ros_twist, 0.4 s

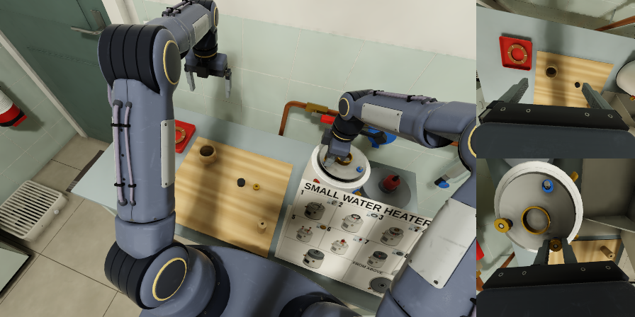R 526 -102 203, 0 0 -100, -100 -3 0, 24. L 582 315 312, 0 0 -100, 7 -100 0, 110. Base. Head 20 56. Camera 42 24 811, 53 19 -83, 34 -94 0

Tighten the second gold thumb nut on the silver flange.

right_twist: {linear: {x: -0.001, y: 0.000, z: 0.000}, angular: {x: 0.00, y: 0.00, z: -0.86}}
right_gripper: {position: 0.039}
left_twist: {linear: {x: 0.000, y: 0.000, z: 0.000}, angular: {x: 0.00, y: 0.00, z: 0.00}}
left_gripper: {position: 0.110}
cmd_vel: {linear: {x: 0.000, y: 0.000}, angular: {z: 0.000}}
head: {pan: 0.00, tilt: 0.00}
